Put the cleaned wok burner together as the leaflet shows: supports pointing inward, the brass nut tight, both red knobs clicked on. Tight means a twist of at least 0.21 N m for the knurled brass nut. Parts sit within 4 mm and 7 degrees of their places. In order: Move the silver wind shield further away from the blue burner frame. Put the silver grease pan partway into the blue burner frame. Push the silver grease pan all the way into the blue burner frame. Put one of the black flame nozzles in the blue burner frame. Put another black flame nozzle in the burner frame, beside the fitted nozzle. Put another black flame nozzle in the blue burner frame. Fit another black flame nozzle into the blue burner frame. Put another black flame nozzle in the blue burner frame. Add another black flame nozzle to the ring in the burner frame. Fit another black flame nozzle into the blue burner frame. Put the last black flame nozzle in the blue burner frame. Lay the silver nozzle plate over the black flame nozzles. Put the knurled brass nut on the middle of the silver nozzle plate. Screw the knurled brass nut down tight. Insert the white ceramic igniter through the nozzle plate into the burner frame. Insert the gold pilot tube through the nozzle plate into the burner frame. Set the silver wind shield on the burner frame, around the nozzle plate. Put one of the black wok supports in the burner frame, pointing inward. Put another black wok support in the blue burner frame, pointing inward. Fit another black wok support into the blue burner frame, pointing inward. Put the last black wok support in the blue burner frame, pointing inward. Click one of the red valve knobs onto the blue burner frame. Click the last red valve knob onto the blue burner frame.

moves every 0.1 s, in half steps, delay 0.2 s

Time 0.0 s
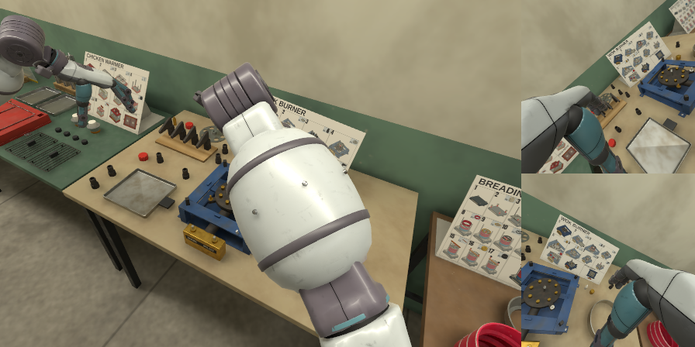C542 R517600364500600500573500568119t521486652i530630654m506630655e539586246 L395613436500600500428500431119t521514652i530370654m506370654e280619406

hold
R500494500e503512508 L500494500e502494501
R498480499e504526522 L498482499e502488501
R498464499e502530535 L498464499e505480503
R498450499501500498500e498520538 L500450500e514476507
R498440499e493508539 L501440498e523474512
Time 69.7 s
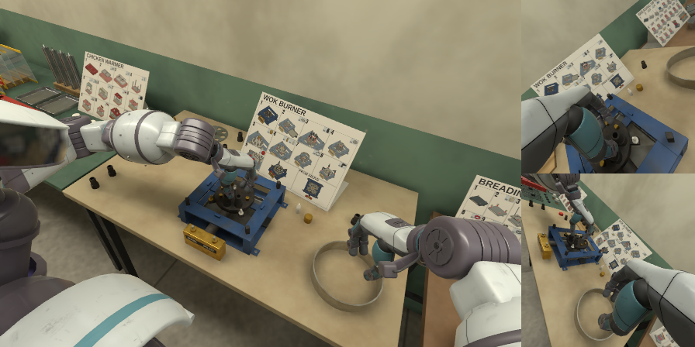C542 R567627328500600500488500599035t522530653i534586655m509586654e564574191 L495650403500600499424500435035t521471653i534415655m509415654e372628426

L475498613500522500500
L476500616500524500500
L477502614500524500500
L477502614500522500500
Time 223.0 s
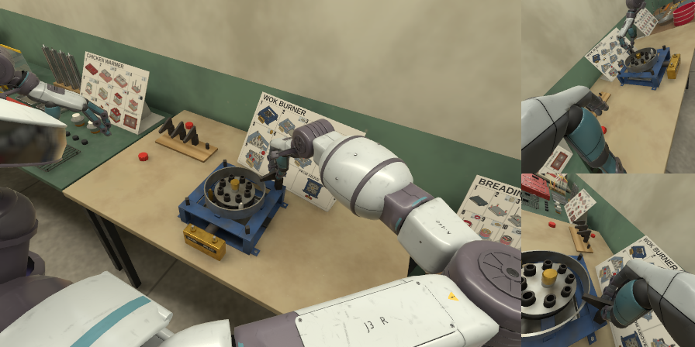C542 R528649421497600503471496596005t522545653i533571654m508570654e585585291 L375628428500600500412500453119t522513652i533371654m509372654e264601354

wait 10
Rt500509497i499495498m500495498 L513500514500504500500t500492502i500503501m500503500
Rt500501500i500499500m500499500 L528500528500510500500t500488502i500507501m500507500
Rt500499500i500501500m500501500 L545500548500518500500t500486501i500510501m500509500
R500504500497500501500 L559502560500522500500t499488500i500510500m500510500
Rt500500499i500501500m500501500e500490500 L570502573500526500500t499491499i500509499m500511500
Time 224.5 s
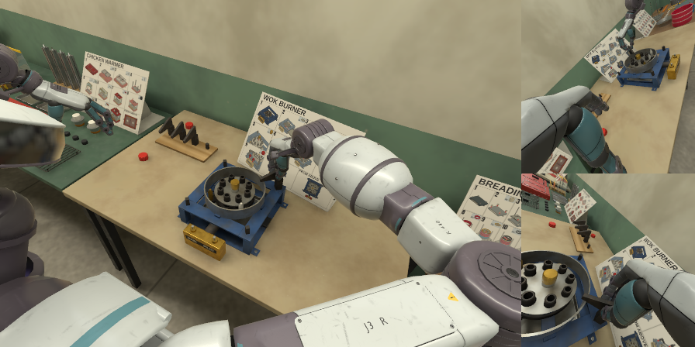C542 R528649421497600503471496596006t521544653i534571654m509570654e585585291 L377627431500600500410500456113t522507653i533375655m509373654e265599357

Rt500499500i500501500m500501500 L577500576500528500500t500491500i500509500m500511500
Rt500496500i500505500m500505500 L580500580500530500500t500490500i500510500m500511500
R500498500t500491500i500509499m500510499 L582500581501530498500t500489500i500510500m500511500
R502484501t500489500i500511500m500511500 L582500581501530498500t500490500i500510500m500511500e583450595
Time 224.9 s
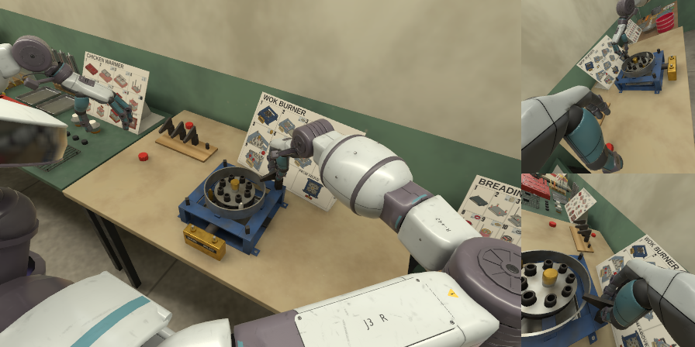C542 R528650421497600502471497596009t521543653i534573655m509572655e585584292 L390628445500600499404500472085t521493653i533388655m509387654e275588376

R502466501t500490500i500509500m500510500 L580500580503530499500t500491500i500510500m500511500e590454592
R500438500 L578502579502530501500t500491500i500510500m500511500e596462588
R502420496500502500500t500498500 L578510579500530500500t500492500i500511500m500511500e604472586
R510414476 L578520579500528500500t500491500i500511500m500511500e604480577
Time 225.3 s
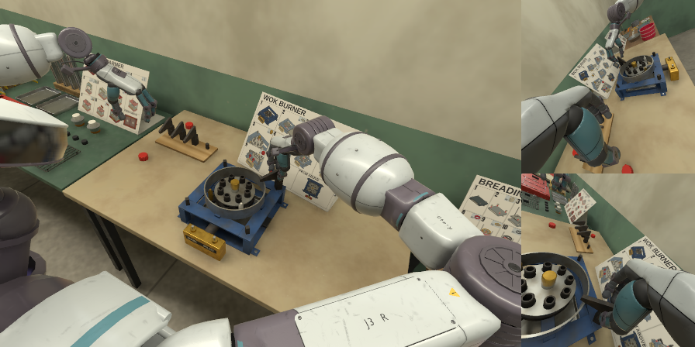C542 R528647421497600502471497596031t521532653i534584654m509584654e585583291 L406627461501600499400501494060t521481653i533401655m509401655e291578396

R521424450498504499500 L577532576503528499500t500492500i500506500m500505500e607492572
R534450421498506499500 L574546570503530499500t500497500i500506500m500505500
R541474404498506499500 L570554566502530501500t500497500m500504500
R546492395498506499500 L566564564502530501500t500499499i500503499m500502499
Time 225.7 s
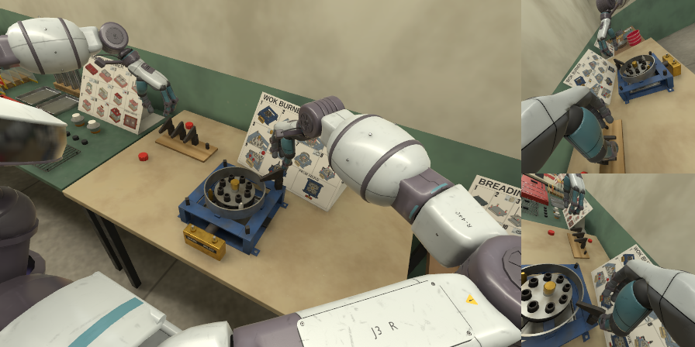C542 R530631416497600502472497596036t521530653i534586654m509587654e586577286 L422631477501600499401501514036t521470653i533413655m509413655e313574413

R546496395e508510385 L563570560502528501500t500494499i500504499m500503499e618528550
R546500395498504499500e503510382 L554568553502526501500t500501500i500501500m501500500
R546500395497506501500 L544558545502522501500t500497500i500502500m500502500
R544500394497506501500 L529546531502514501500t501494498i500503499m500504499
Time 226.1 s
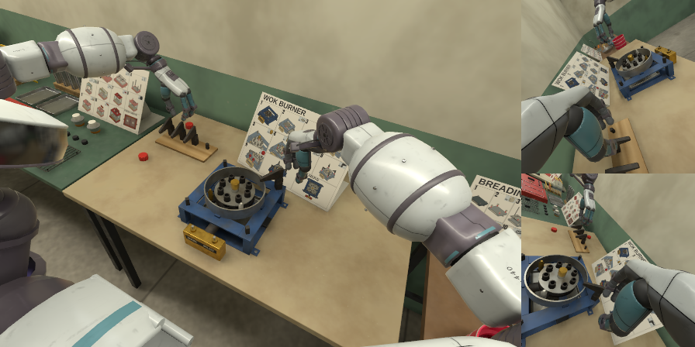C542 R539627396499600502476498597036t521530653i534586654m509587654e588578264 L436643490501600499406501535029t521467653i533418654m509417654e337580425

R544500394497506501500 L518536518t500500501i500499500m500500501
R544500394 L505518507t500503501m500498501
R544500394496504498500
R544500394496506498500 Lm500499500
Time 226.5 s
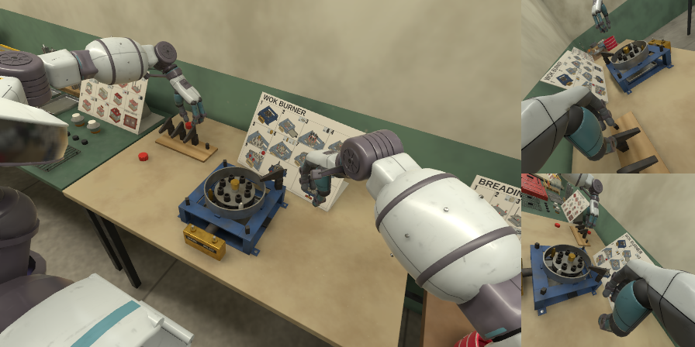C542 R548627375499600502480498598036t521530653i534586654m509587654e587582240 L442653498501600499411501545022t522463652i533420654m509420654e352586429

R546500395
R546500395497506501500
R546500398497506501500
R539500408e455530413 Le500502500
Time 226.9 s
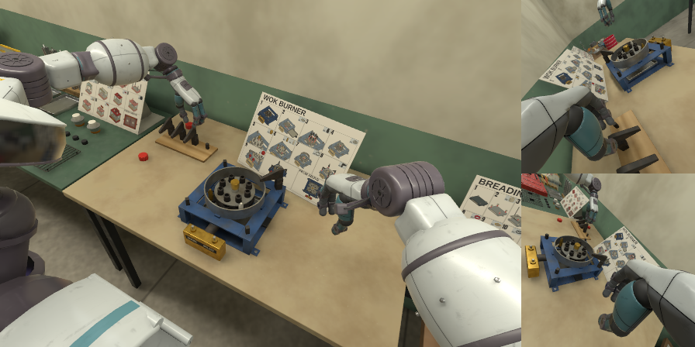C542 R556627354500600501483499599036t521530653i534586654m509587654e580587217 L442654498501600499411501545029t521467653i533418654m509417655e352586429

R534500421496504498500
R526500441
R519500458
R511500479497502501500
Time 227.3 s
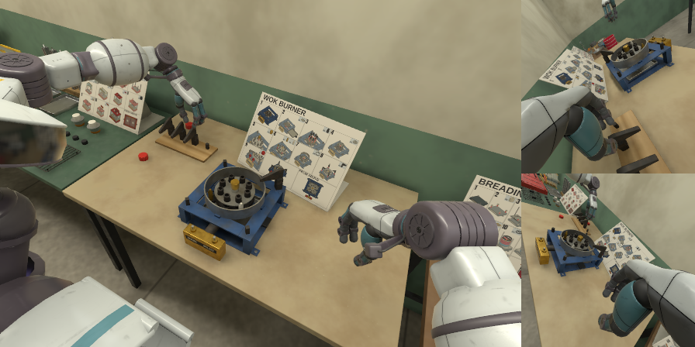C542 R564627335500600501487499599036t521530653i534586654m509587654e571593198 L442654498500600499411501545029t521467653i533418654m509417655e352586429

hold
hold
hold
hold
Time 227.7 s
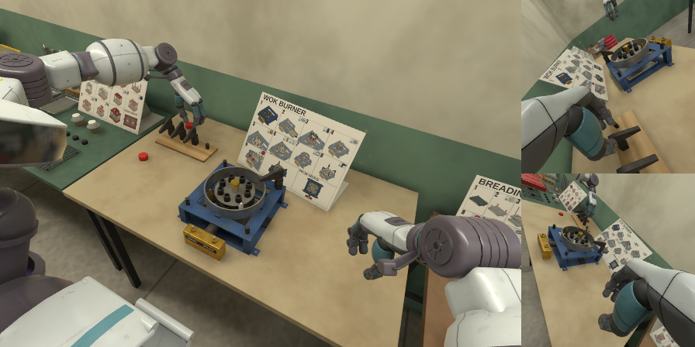C542 R567627329500600499488501599036t521530653i534586654m509587654e567595193 L442654498500600499411501545029t521467653i533418654m509417655e352586429

L502510496t500496500i500503500m500504500
L503522495498502499500t500494500i500504500m500505500
L503538495i500504500m500505500
L503544499t500495500i500505500m500505500e506516501
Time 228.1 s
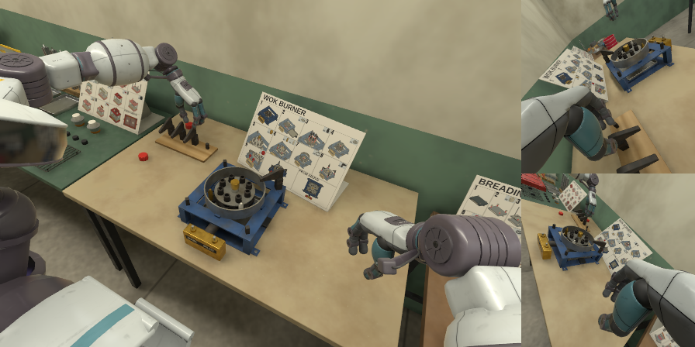C542 R567627329500600499488501599036t521530653i534586654m509587654e568594194 L442654498500600499411501545028t521466653i533418654m509418655e352586429

L500544500t500495500i500504500m500505500e504512500
L500532500t500495500i500505500m500505500
L501518498t500495500i500505500m500506500
Lt500495500i500505500m500506500
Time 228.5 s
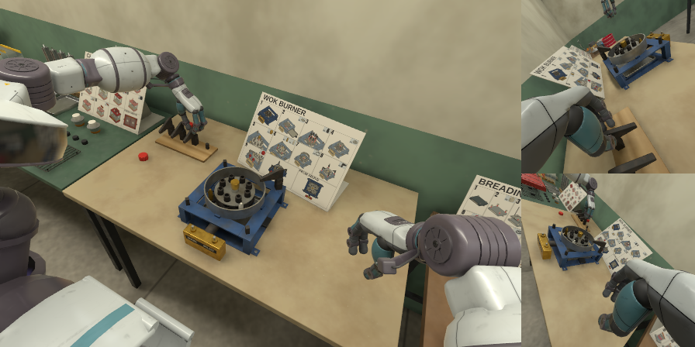C542 R567627329500600499488501599036t521530653i534586654m509587654e568594194 L443663497501600498411501545014t522459653i533424655m509425655e354590429

L500500500t499500500i500505500m500501500
Lt500498499i500501500m500502499
Lt500491497i500503499m499505498
Lt501483494i499505497m499508496
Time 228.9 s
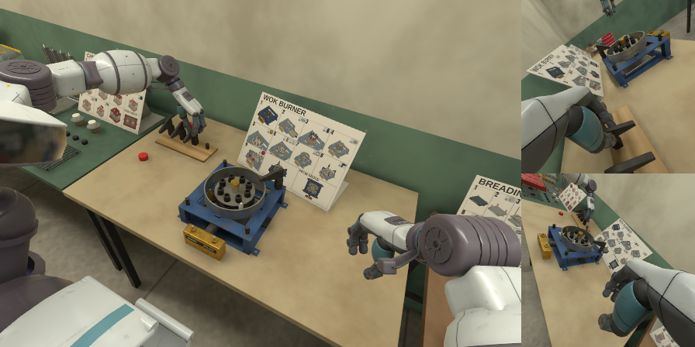C542 R567627329500600499488501599036t521530653i534586654m509587654e568594194 L443665497501600499411501545007t522457654i534429655m509429655e354591429

Lt502479493i498509496m499510495
hold
hold
L500482500
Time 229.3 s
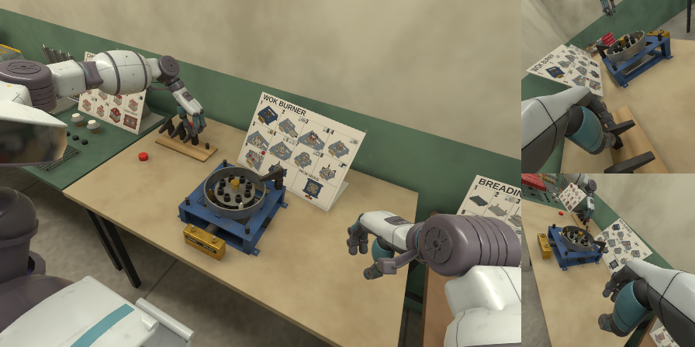C542 R567627329500600499488501599036t521530653i534586654m509587654e568594194 L443665497501600499411501545005t522455653i534430654m509430655e354591429

L501462498
L506436492
L515418481500496500500e484458496
L528410463498484499500e465448489
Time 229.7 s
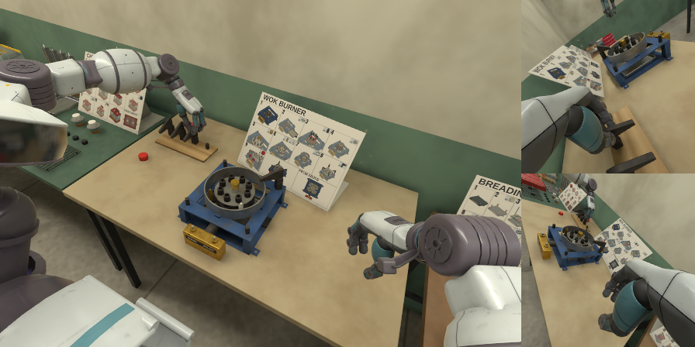C542 R567627329500600499488501599036t521530653i534586654m509587654e568594194 L443662497501600498411501545005t522455653i533430654m509430655e353590429

L541416447498470499500e453450487
L550430434498464499500e447450481
L556448423499462497500e453458482
L561458417499462497500e461458484
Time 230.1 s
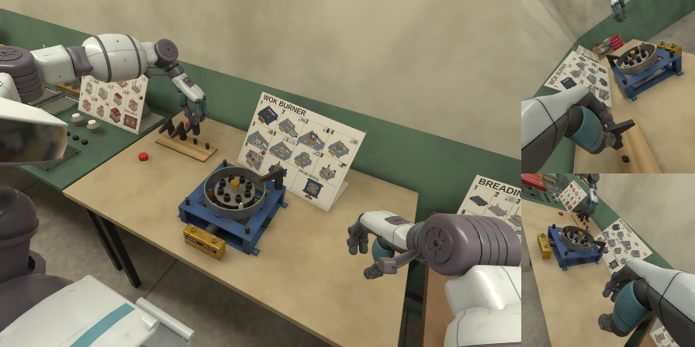C542 R567627329500600499488501599036t521530653i534586654m509587654e568594194 L448646491501600498407502536005t522455653i533430654m509430655e347581428

R501502498e499500497 L564476412497462496500e472460485
Re500508500 L568486409498462495500e482452486
L568496409497462496500e495450488
L569492410500462496500e512438490
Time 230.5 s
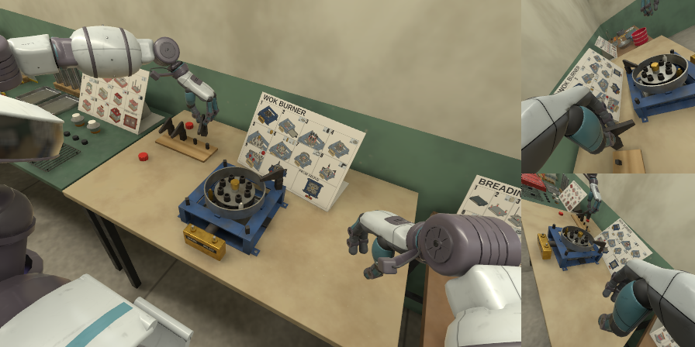C542 R567627329500600499488501599036t521530653i534586654m509587654e567593193 L460638474502600498401502510005t522455653i533430654m509430655e340572425

L567498411499464497500e523430490
L559500418500468496500e531436492
L549500431499472497500e529462497
L537504451501482498500e520484501
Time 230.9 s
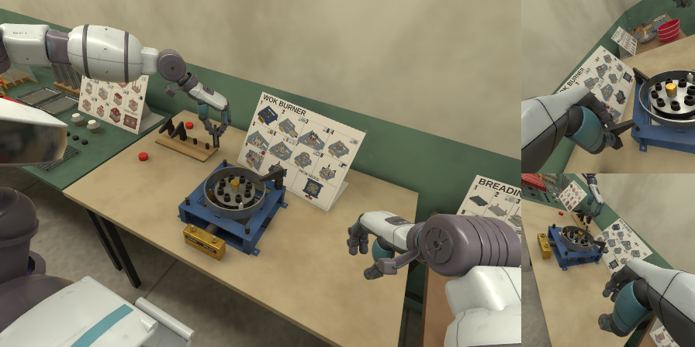C542 R567627329500600499488501599036t521530653i534586654m509587654e568595194 L474637456504600497401503484005t522455653i533430654m509430655e342560422

L524510467501490498500e519494503
L512508486e511496501
Le506500501
L500498500
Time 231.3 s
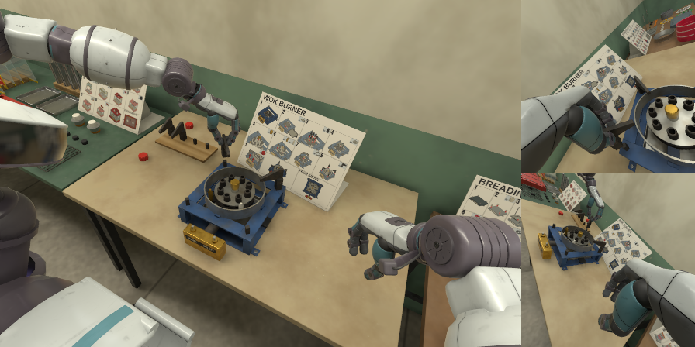C542 R567627329500600499488501599036t521530653i534586654m509587654e568595193 L482639446505600498405504470005t522455653i533429654m509430655e347554422

hold
hold
L498500499499502502500
L496502495
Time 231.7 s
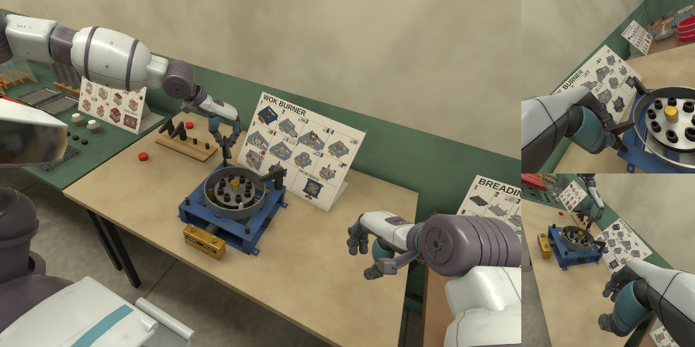C542 R567627329500600499488501599036t521530653i534586654m509587654e568595194 L482639445505600498405504470005t522455653i533429654m509430655e347554422

L495506493498504504500
L497508494
L499508497
L500510500
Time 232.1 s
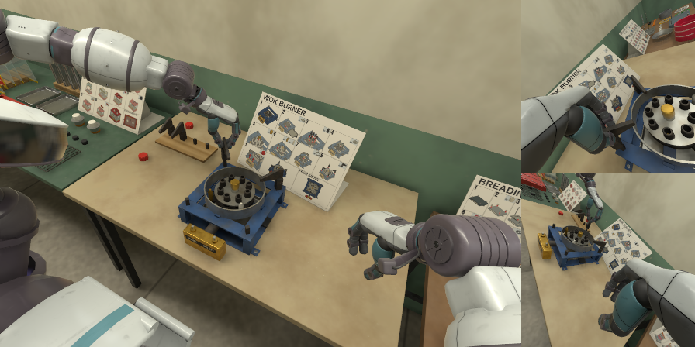C542 R567627329500600499488501599036t521530653i534586654m509587654e568595194 L482640444503600497404502472005t522455653i533430654m509430655e347554422

L500510500
L500512500
L501510498
L501510498
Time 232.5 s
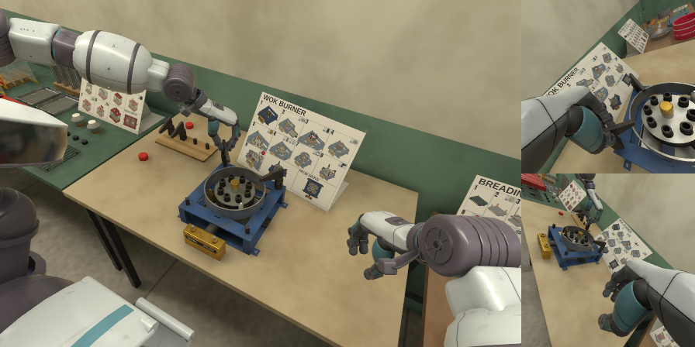C542 R567627329500600499488501599036t521530653i534586654m509587654e568595193 L482643444503600497404502472005t522455653i533429654m509430655e347556423

L500510500
L500510500e504496500
L498510499
L501510498
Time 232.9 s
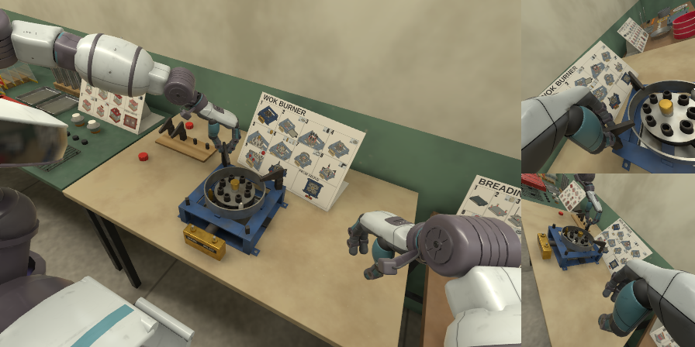C542 R567627329500600499488501599036t521530653i534586654m509587654e568595193 L482645444503600497404502472005t522455653i533429654m509430655e348557423

L501510498
L500510500
L500510500
L499510497
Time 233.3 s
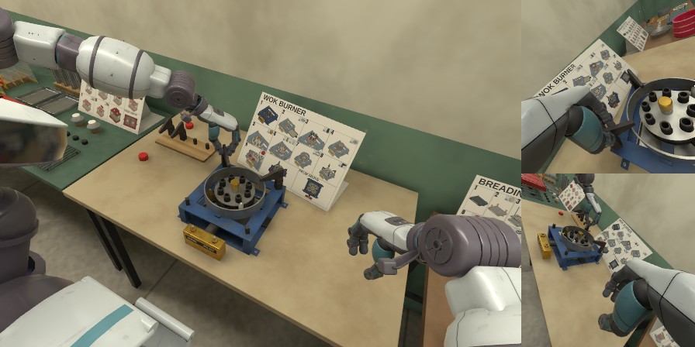C542 R567627329500600499488501599036t521530653i534586654m509587654e568595193 L482648444503600497404502472005t522455653i533429654m509430655e349557424

L501508498
hold
hold
L498504499
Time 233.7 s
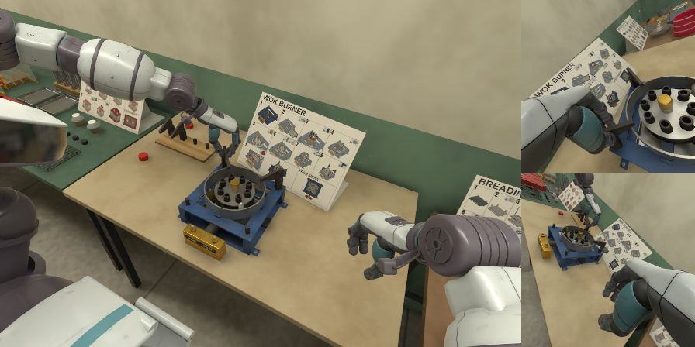C542 R567627329500600499488501599036t521530653i534586654m509587654e568595193 L482649444503600497404502472004t522455653i533429654m509430654e349558424

hold
L498506499t501484495i499508498m499508497
L500504500t500493498i500503499m500503499
Lt500501500i500500499m501500500
Li500499500m500499500
Lt500501500
Li500499500m499499500
Lt500502500i499498500m500498500
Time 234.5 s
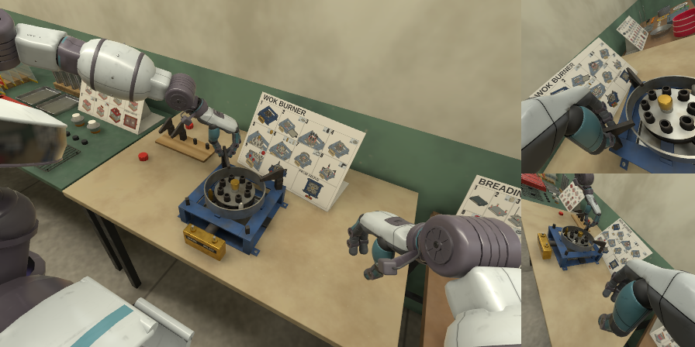C542 R567627329500600499488501599036t521530653i534586654m509587654e568595193 L482649444503600497404502472008t521457653i534428654m510429655e349558424

Lt500506499i499493499m500493499
L500498500t500509500i500490500m500490499
L500486500t500508500m500491500
L500468500
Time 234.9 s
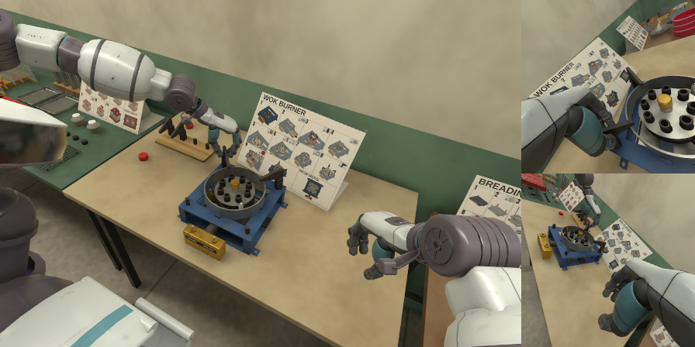C542 R567627329500600499488501599036t521530653i534586654m509587654e568595193 L482650444503600497404502472016t521460653i533423654m509424654e349558424

L498450504500494500500i500499500e485494494
L495444506500486500500e483494493
L485456524502474501500e481492493
L476476542502466501500e482484491
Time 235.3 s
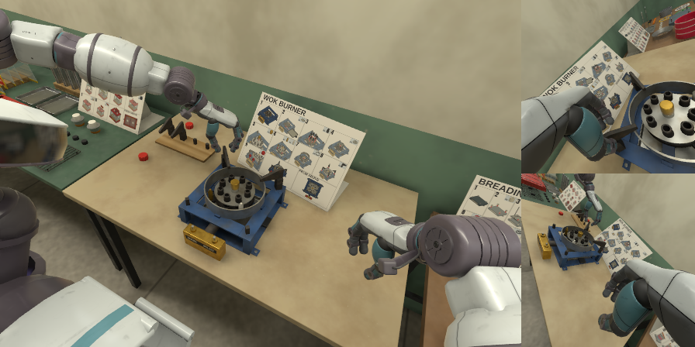C542 R567627329500600499488501599036t521530653i534586654m509587654e568595193 L481643444503600497405502469029t521466653i533417654m509417655e347557423

L470492552500462500500e486490493
L470498554500462500500e479512498
L467500555502460501500e481524501
L466500557502460501500e487512500
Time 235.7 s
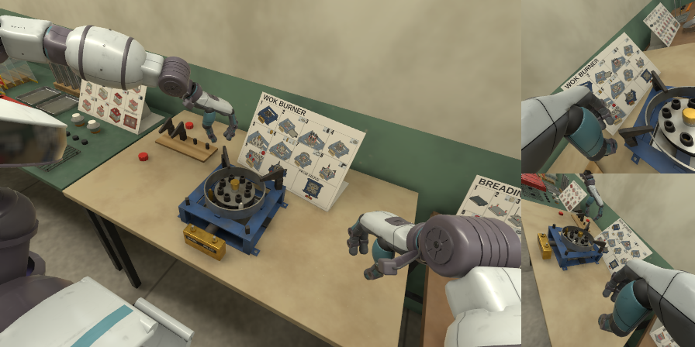C542 R567627329500600499488501599036t521530653i534586654m509587654e567595193 L477638452504600498415502448029t521467653i533417654m509417655e344555422

L469500556502460501500e496498498
L470500554501462503500e501492498
L470500552501462503500e504496500
L470500554502462501500e504496500
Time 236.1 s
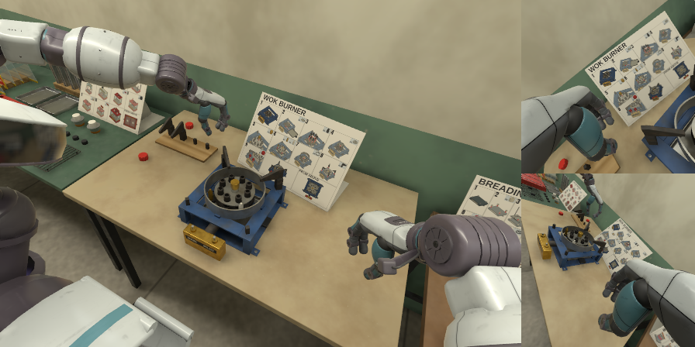C542 R567627329500600499488501599036t521530653i534586654m509587654e568595193 L470638464504600499432501426029t521467653i533417654m509417655e341558422

L469502556502460501500e508498502
L467500555502460501500e512494502
L468500553501460503500e512494502
L464502551501462503500e514496503
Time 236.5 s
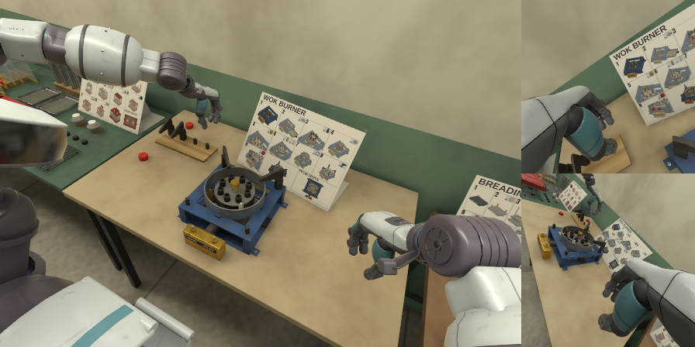C542 R567627329500600499488501599036t521530653i534586654m509587654e568595193 L464638475503600499455501411029t521467653i533417654m509417655e341557422

L463502549501462503500e514496503
L459500549502460501500e508498502
L456500545502460501500e508498502
L454502541499462502500e508498502
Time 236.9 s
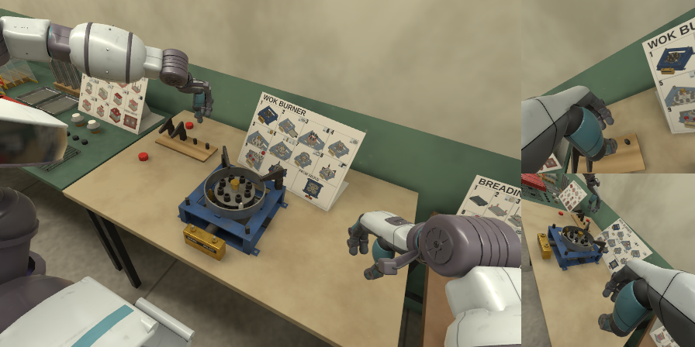C542 R567627329500600499488501599036t521530653i534586654m509587654e568595193 L456639485502600500480500402029t521467653i533417654m509417655e343556422

L453502539499462502500e508500502
L451502538499460502500e499524506
L448502534501460503500
L445502532501462503500
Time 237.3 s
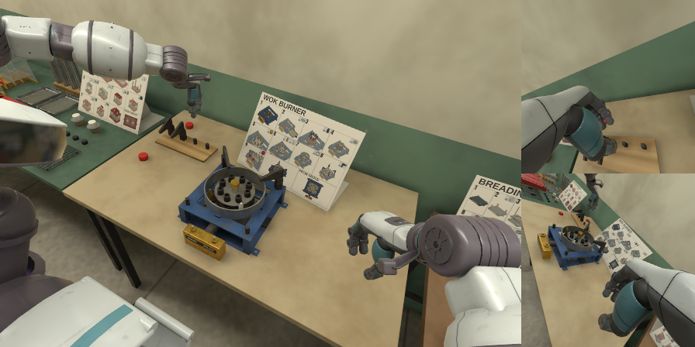C542 R567627329500600499488501599036t521530653i534586654m509587654e568595193 L447639493502600500508499400029t521467653i533417654m509417655e344556422

L444500529502462501500
L442500529500460500500
L443500527499460502500e508498502
L445502528499462502500
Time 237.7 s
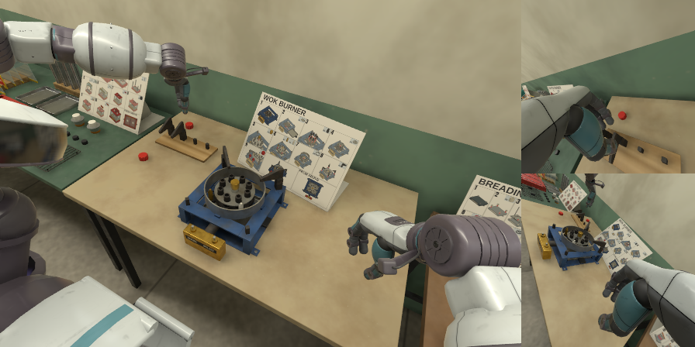C542 R567627329500600499488501599036t521530653i534586654m509587654e568595193 L436639500502600500535500406029t521467653i533417654m509417655e343560423

L445504528499462502500
L442508529499460502500
L445514528499460502500e513504505
L448520527499460502500
